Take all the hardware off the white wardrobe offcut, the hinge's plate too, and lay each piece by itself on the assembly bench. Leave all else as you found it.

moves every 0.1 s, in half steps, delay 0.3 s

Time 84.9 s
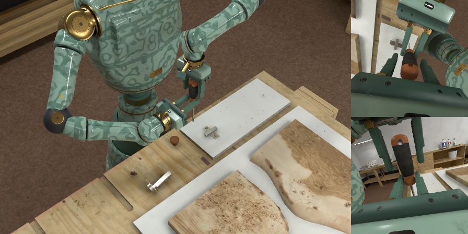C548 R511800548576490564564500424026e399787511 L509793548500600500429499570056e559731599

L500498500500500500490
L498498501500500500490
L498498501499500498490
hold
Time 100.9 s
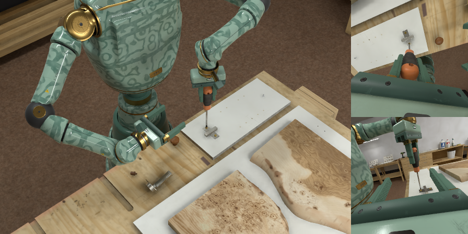C548 R493802530576489564565500424096e387780511 L521802547500600500402501479032e565740603

L500504500498392501500
L500504500500392503500
L502504499498394504500
L500506500497394502500
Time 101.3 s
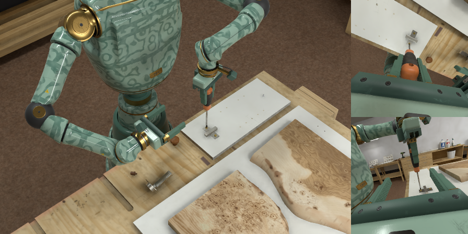C548 R493802530576489564565500424096e387780511 L521802547501600500447501415032e565746603

L500506500498394501500
L500506500500394503500e494540502
L502506499498394504500
L500506500497394502500
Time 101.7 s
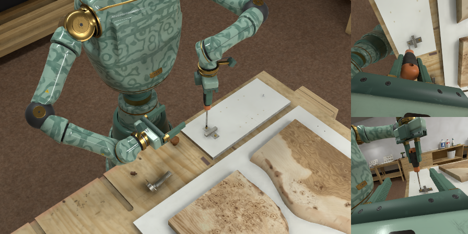C548 R493802530576489564565500424096e387780511 L521802546501600500523500403032e565751603

L500506500498402501500
L500506500498438501500
hold
L500506500498494501500
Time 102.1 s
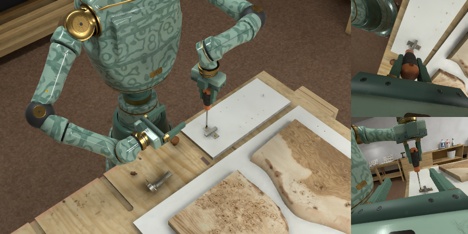C548 R493802530576489564565500424096e387780511 L521802546500600500585500447032e563758603

hold
L500504500
L500498500
L500490500500506503500
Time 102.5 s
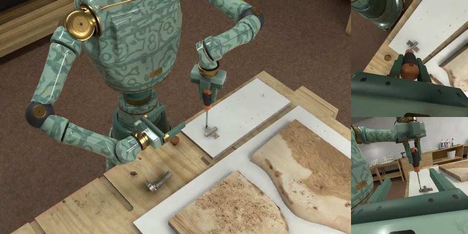C548 R493802530576489564565500424096e387780511 L521802546500600500593500463032e563760603

L500488500498540501500
L498494501500578500500
L498498501502596499500
L500498500500600500500
L500498500500600500500
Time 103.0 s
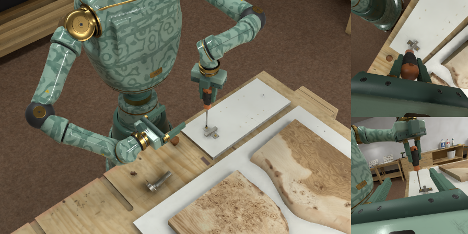C548 R493802530576489564565500424096e387780511 L521800546500600500587500451032e563758604

L501498502500600500500e503478500
L501498502500600500500
L498498501499600498500
L498500501499600498500
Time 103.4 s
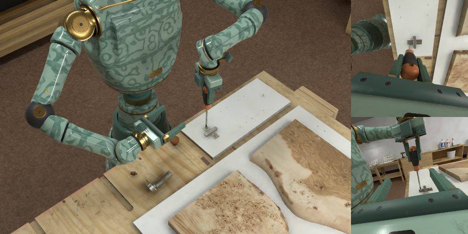C548 R493802530576489564565500424096e387780511 L521800546499600500539500408032e565752603

L498498501500600500500
L498498501502598499500
L498498501502600499500
L498498501500602500500
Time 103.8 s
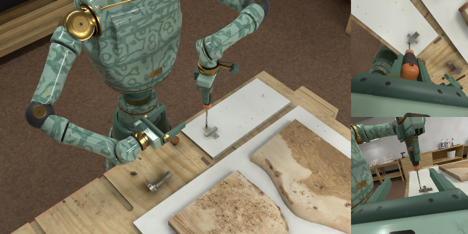C548 R493802530576489564565500424096e387779511 L521801546500600500455500411032e565747604

L501498502500600500500
L501498502500598500500e501488502
L498498501500600500500
L500498503500600500500
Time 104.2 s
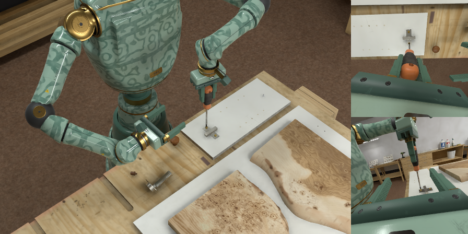C548 R493802530576489564565500424096e387779511 L521800547500600500406500467032e565741603

L500498503500598500500
L500498503502600499500
L498498501502600499500
L500498500500600500500
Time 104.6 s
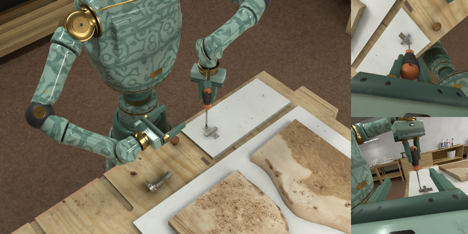C548 R493802530576489564565500424096e387780511 L521800547500600500409500541032e565737604

L501498502500600500500
L501498502500600500500
L501500502500596500500
L500508503502574499500
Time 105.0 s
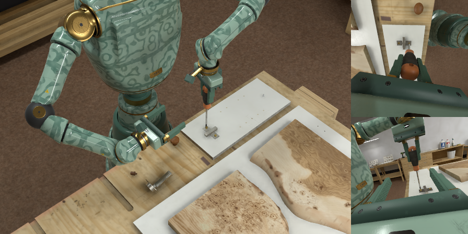C548 R493802530576489564565500424096e387780511 L521800547500600500454499589032e564733604

L498512501500540500500
L500508500500480500500
L498504501500424500500
L498504501498398501500
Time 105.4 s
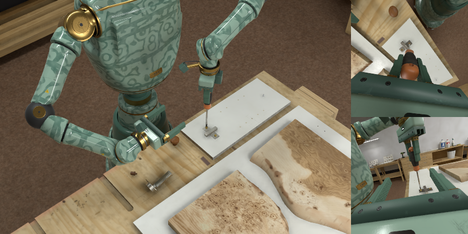C548 R493802530576489564565500424096e387780511 L521801547499600500530500596032e564730604

L498504501498394501500e507526502
L500504500500394503500
L500504500500394503500
L498504501498394501500
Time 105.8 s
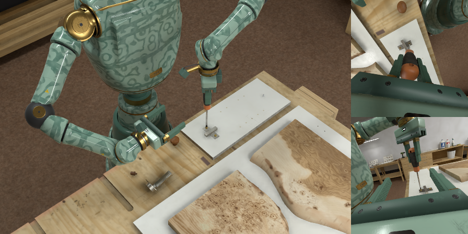C548 R493802530576489564565500424096e387780511 L521802547500600500499500600032e564732603

L498504501498394501500
L500504500500396503500
L502504499500394503500
L500504500500394503500
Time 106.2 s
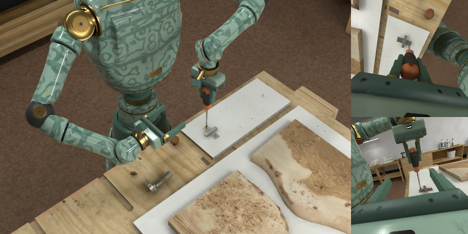C548 R493803530576489564565500424096e387779511 L521802547500600500421500562032e564736603

L500504500498394501500
L500504500498392501500e503536500
L500504500500392503500
L502504499500394503500
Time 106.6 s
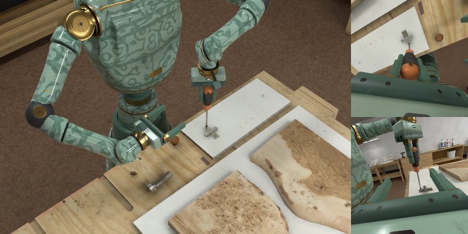C548 R493802530576489564565500424096e387779511 L521802547500600500401500489032e565740603

L500506500500394503500
L500506500498392501500
L500506500498394501500
L500506500497394502500
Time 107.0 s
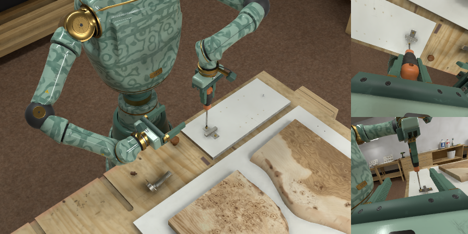C548 R493802530576489564565500424096e386780511 L521801546500600501438501421032e565746603

L501506502497394502500
L501506502498394504500
L502506499500392503500e492542503
L500506500500394503500
